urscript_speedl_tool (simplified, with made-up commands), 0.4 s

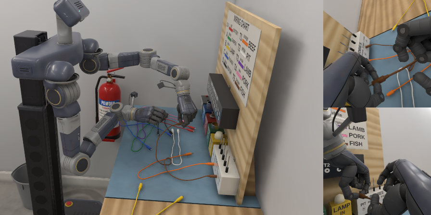R 63 594 1188, 93 36 -1, 25 -68 -69, 11, tips 18 28 106, 18 65 108, 6 44 74, -10 40 66, -21 39 59. L 135 627 1195, -1 100 3, -35 -4 94, 0, tips 17 -36 106, 19 -56 107, 7 -45 63, -10 -43 56, -22 -42 51. Base. Camera 786, 3 41 91, 100 -7 0

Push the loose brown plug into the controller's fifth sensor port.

right: speedl(in_tool([-0.012, -0.008, 0.069, -0.11, 0.31, 0.17]), a=5)
right: rq_move(227)
right: set_thumb([0.000, 0.000, 0.000])
right: set_index([0.000, 0.000, 0.000])
right: set_middle([0.000, 0.000, 0.000])
right: set_ring([0.000, 0.000, 0.000])
right: set_little([0.000, 0.000, 0.000])
left: speedl(in_tool([0.000, 0.000, 0.000, 0.00, 0.00, 0.00]), a=5)
left: rq_move(255)
left: set_thumb([0.000, 0.000, 0.000])
left: set_index([0.000, 0.000, 0.000])
left: set_middle([0.000, 0.000, 0.000])
left: set_ring([0.000, 0.000, 0.000])
left: set_little([0.000, 0.000, 0.000])
set_base([0.000, 0.000, 0.000])
